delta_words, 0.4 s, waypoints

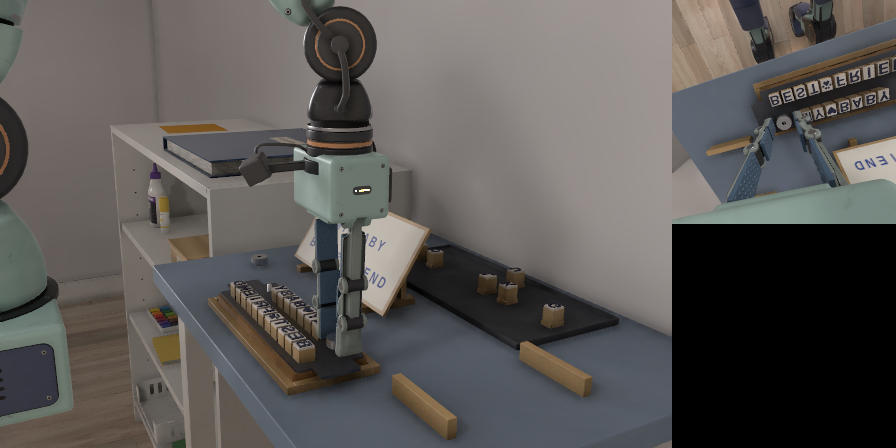R 4 287 649, 0 100 0, -43 0 90, 34. Base. Camera 333, 0 26 96, 100 0 0

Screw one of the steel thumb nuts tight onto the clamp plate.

R right 0 tipaway 0 close 6 B500500500
